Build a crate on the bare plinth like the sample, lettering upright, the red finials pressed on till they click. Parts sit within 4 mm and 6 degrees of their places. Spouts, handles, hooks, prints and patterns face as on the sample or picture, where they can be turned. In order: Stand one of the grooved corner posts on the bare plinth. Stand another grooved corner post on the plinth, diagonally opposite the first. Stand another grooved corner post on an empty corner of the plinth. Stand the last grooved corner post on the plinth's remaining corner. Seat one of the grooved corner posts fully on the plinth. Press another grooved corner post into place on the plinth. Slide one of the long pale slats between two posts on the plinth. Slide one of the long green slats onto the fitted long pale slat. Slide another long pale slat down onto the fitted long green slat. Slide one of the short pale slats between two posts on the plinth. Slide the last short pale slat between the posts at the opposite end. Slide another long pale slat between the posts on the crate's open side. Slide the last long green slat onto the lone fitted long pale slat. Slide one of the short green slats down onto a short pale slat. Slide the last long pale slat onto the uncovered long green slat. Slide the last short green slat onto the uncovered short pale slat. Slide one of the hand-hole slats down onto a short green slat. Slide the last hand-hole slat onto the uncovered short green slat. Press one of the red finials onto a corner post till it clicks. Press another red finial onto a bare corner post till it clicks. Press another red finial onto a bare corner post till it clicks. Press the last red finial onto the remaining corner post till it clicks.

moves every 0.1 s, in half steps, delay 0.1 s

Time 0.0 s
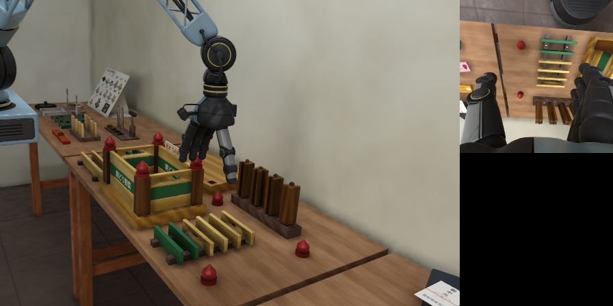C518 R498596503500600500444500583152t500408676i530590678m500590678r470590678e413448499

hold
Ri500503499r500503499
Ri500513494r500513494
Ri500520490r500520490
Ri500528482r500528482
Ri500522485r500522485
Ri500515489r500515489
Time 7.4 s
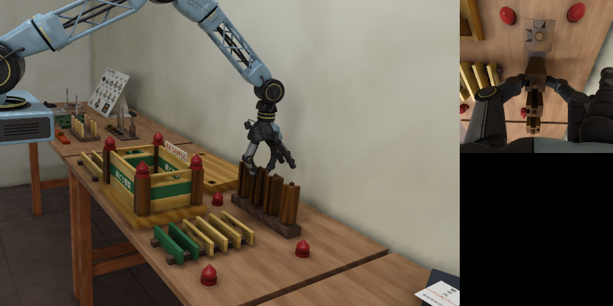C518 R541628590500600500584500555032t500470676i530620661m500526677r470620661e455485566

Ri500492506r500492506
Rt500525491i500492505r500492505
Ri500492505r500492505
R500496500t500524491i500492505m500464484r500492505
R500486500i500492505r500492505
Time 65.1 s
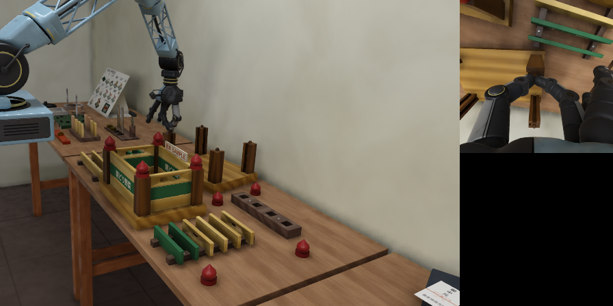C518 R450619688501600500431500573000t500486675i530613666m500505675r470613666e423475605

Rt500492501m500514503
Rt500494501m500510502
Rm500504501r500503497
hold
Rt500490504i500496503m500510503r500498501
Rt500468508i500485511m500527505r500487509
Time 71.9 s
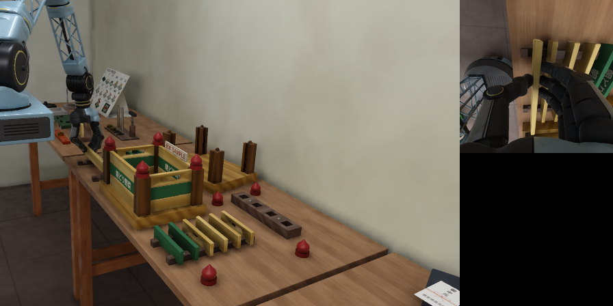C518 R368642683508600506583490555007t500483675i530514677m500513678r470513678e347470631

R582438558500496500500
R589446557500494500500
R593450553500494500500
R598452546500494500500
R601454538499494499500
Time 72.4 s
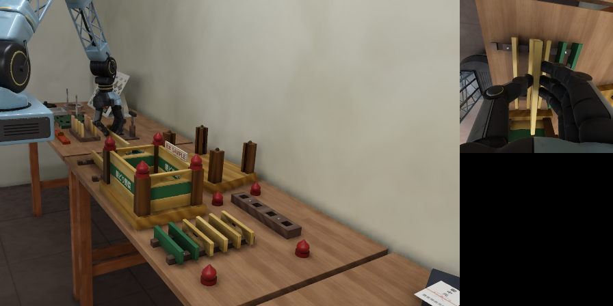C518 R388629695508600506581490558007t500483675i530514677m500513678r470513678e358467628

R605456530500494497500
R607458520501494499500
R610458511500494500500
R611460497500494500500
R610462487501494499500
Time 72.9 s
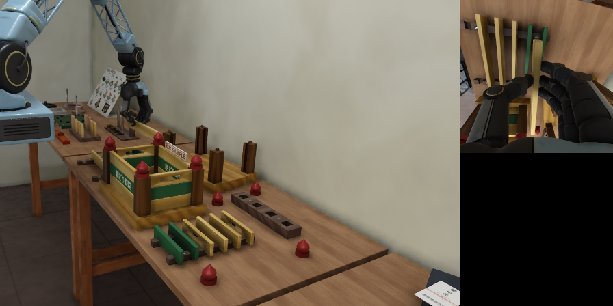C518 R416618701508600506577490563007t500483675i530514677m500513678r470513678e374466625

R608464473501494499500
R607464463501494499500
R603466453501494499500
R598470444499494499500
R594476434499494499500
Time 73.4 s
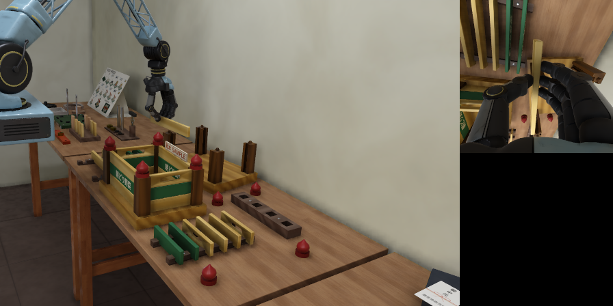C518 R443609692508599507574489567007t500483675i530514677m500513678r470513678e389463617

R590482430500494500500
R583490428500494500500
R570502431
R546520453499498499500
R524532473
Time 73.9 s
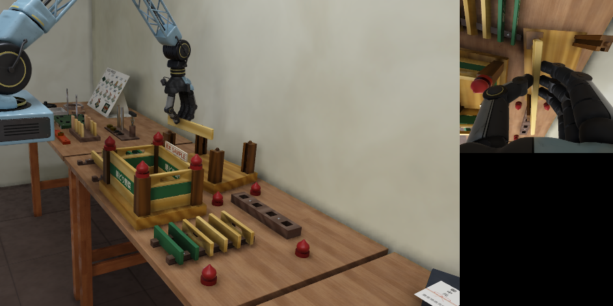C518 R464607674508599507571489570007t500483675i530514677m500513678r470513678e402459606

R508532490
R503522497
R500508500
hold
hold
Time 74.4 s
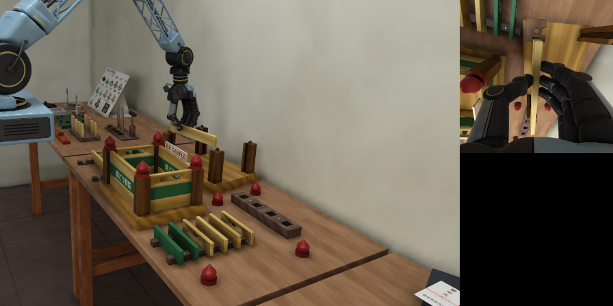C518 R466613672509599507570489570007t500483675i530514677m500513678r470513678e406462607

R500506500
R500516503501500499500
R500528503
R500534500
R499524499
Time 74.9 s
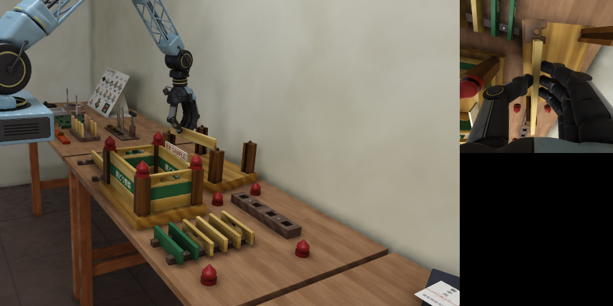C518 R466617672509599507570488570007t500483675i530514677m500513678r470513678e406464608

hold
hold
hold
R500512500
R500530500
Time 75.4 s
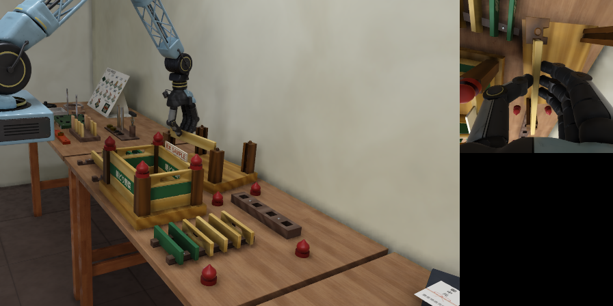C518 R466619672509599508570488570007t500483675i530514677m500513678r470513678e407465609

R500556500
R500576500
R499590501
R499590501
R499578501
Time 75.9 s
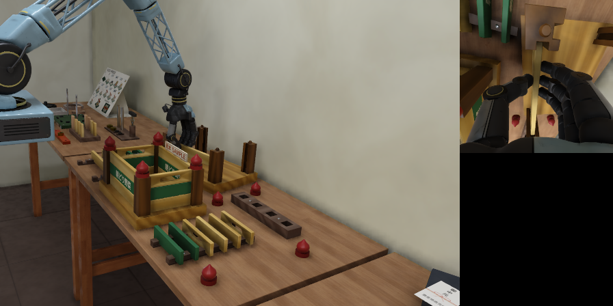C518 R465637673509599507570489570007t500483675i530514677m500513678r470513678e412474615

R500560500
R499538499
R499522499t500518492i500491497m500490496r500490496
R500508500t500506498i500497499m500497499r500497499
Rt500499500i500501500m500501500r500501500
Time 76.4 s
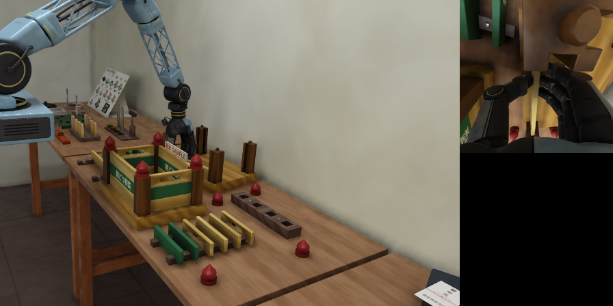C518 R465648673509599507570488570007t500483675i530514678m500513678r470513678e415484619

hold
Rt500499500i500501500m500501500r500501500
Ri500501500m500501500r500501500
Rt500499500
hold
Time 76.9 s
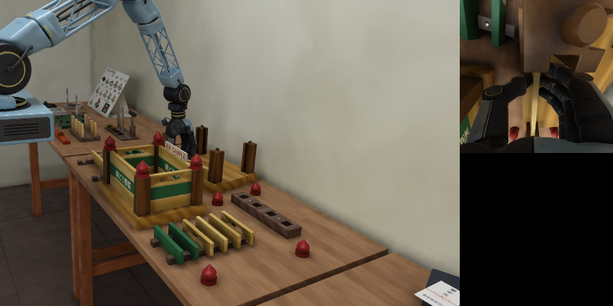C518 R465649673509599507570488570011t500481676i530516678m500516678r470516678e416484620

hold
R500488500t500498500i500502500m500502500r500502500
R500470500
R500442500m500503500r500503500
R497418500500502500500i500502500
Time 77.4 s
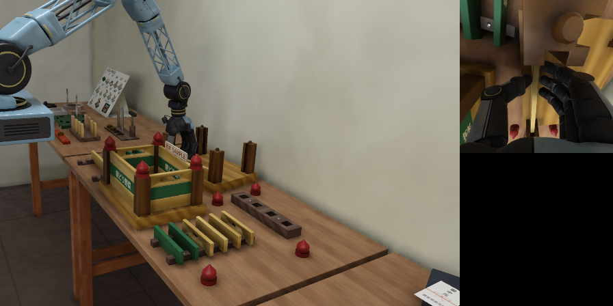C518 R465645673509599508570488570015t500479676i530518678m500517678r470517678e415482619

R491398502
R484390509499504501500r500501500
R469392517499506501500
R455404525499508501500
R434430535499508501500
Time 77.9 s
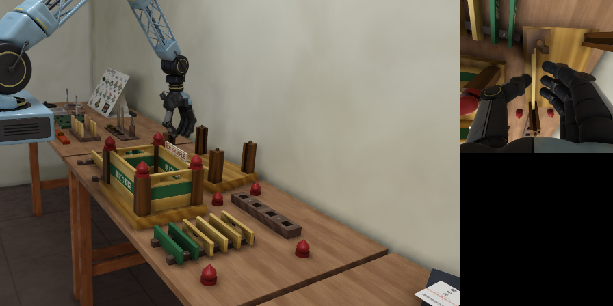C518 R461619675509599507573488567017t500479676i530519678m500519678r470519678e405466611

R417458542499508501500
R407496549499506501500
R404522552499506501500
R407544549499508501500
R408552548499508501500
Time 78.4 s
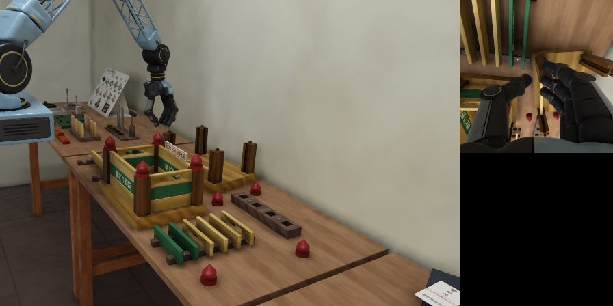C518 R439615687509599506577490563017t500479676i530519678m500519678r470519678e390461615

R411558545500508503500
R414560545501506501500
R416564544500506500500
R417566542500506500500
R421570538501506501500
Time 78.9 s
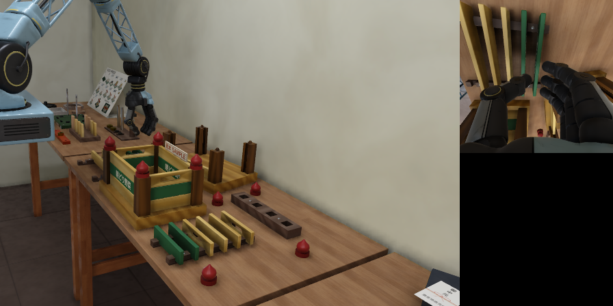C518 R417630699508600505581491558017t500479676i530519678m500519678r470519678e378471628

R435572532501506501500
R456566520
R478552512
R494536503
R500520500
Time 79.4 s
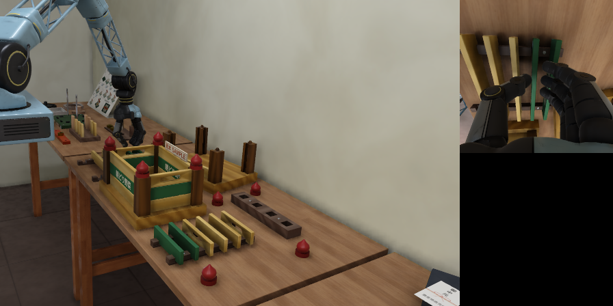C518 R405646705508600504583491555017t500479676i530519678m500519678r470519678e371484639

R499508499
R500502500
hold
hold
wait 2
R500510500
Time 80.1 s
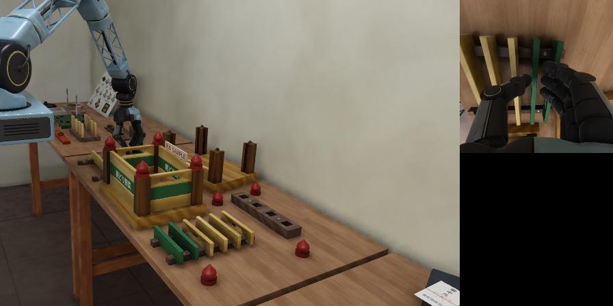C518 R405648705508600505583491555017t500479676i530519678m500519678r470519678e371486640

R500522500
R500534500500502500500
R501536501
R501530499
R501518499
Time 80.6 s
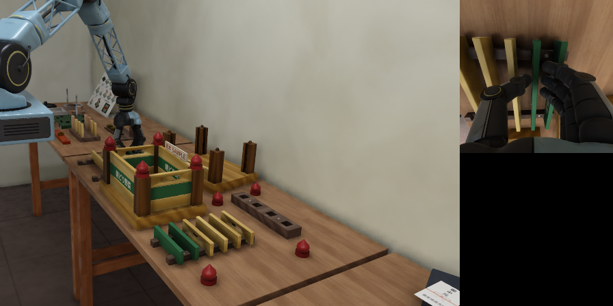C518 R405654706508600505583491554017t500479676i530519678m500519678r470519678e372490642

hold
R499502499
Rt500502500i500499500m500498500r500497500
Rt500505500i500495500m500495500r500494500
Rm500495500
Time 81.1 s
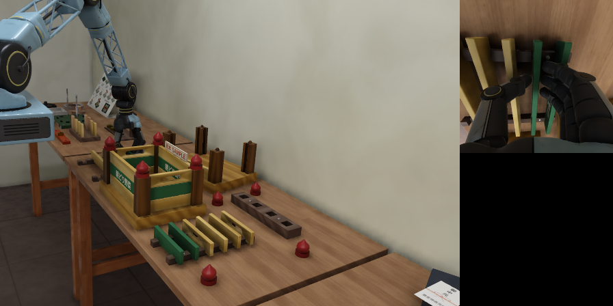C518 R404657705508600505583491554014t500480676i530518678m500518678r470517678e372492643

Rt500505500i500495500m500494500r500494500
Rt500500499i500495500m500494500r500499500
Rt500505498i500498499m500497499r500497499
Rt500515494i500494498m500494497r500492497
Rt500524489i500491496m500490495r500488495
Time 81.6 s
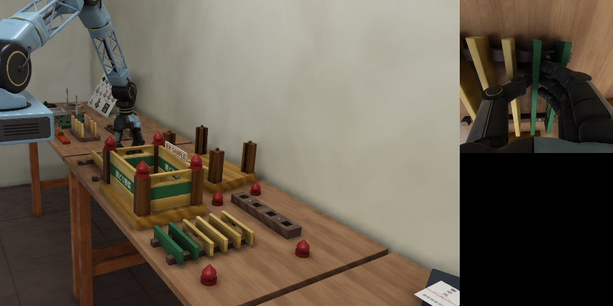C518 R404656705508600505583491554009t500481676i530514678m500513679r470514679e372492643

Rt500525488i500489495m500488494r500487494
Rt500525488i500488495m500487494r500486494
hold
Ri500488495
hold
R501496499
R501486499
R501470499
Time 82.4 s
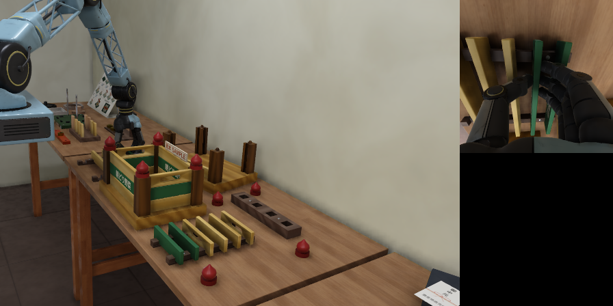C518 R405656705508600505583491554007t500484675i530514678m500513678r470513678e372492643

R501442499
R507416496500498500500
R525402489500496500500
R544400477500496500500
R563408468500494500500
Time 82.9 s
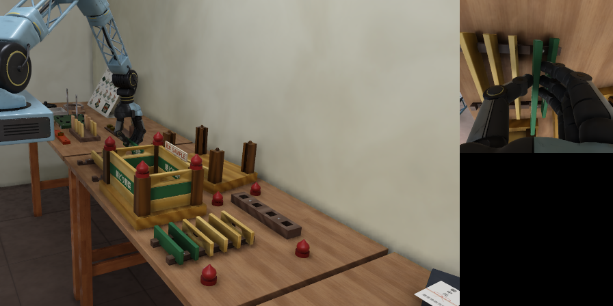C518 R407641704508600506583490555007t500484675i530514678m500513678r470513678e372480636

R573418461499492499500
R582430456499492499500
R586438455497492500500
R590446451499492501500
R595450453500492500500
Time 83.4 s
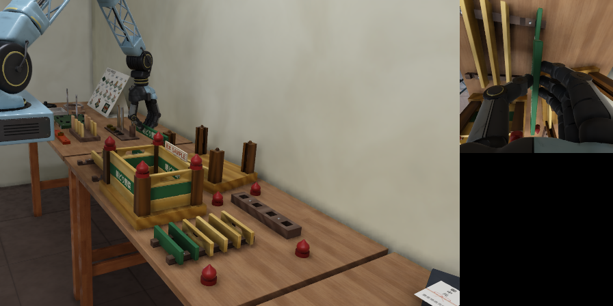C518 R425620694508599506579490561007t500484675i530514678m500513678r470513678e382466623

R595454450500492500500
R595456450499492499500
R599460449499490499500
R596468448500492500500
R590482451500494500500
